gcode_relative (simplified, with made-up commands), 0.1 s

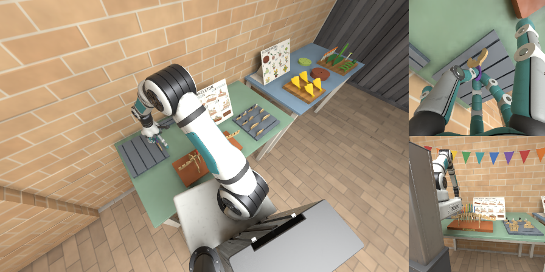R 584 227 146, 0 0 -100, -22 98 0, 3, tips 0 -9 146, 94 -30 144, 6 8 147, -6 8 147, -96 -31 142. Base. Camera 8 159 913, 51 -23 -83, -41 -91 0

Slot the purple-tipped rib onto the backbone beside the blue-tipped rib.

G91 G1 X-1.6 Y-16.7 Z15.2 A0.0 B0.0 C0.0 S0.0
